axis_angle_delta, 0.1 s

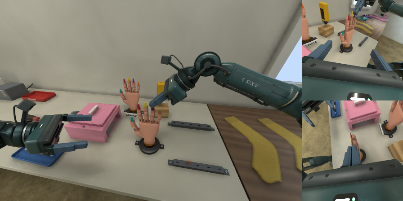R 460 -12 246, 12 69 -71, 98 -18 -1, 1. L 381 209 199, 31 -93 -22, -95 -31 0, 110. Base. Camera 119 -1 473, 85 -1 -53, -1 -100 0

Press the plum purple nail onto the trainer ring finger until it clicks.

right position: 0.0 0.0 -1.1; rotation: -0.75 0.64 0.16 0.1; gripper: 0.0
base: 0.0 0.0 0.0
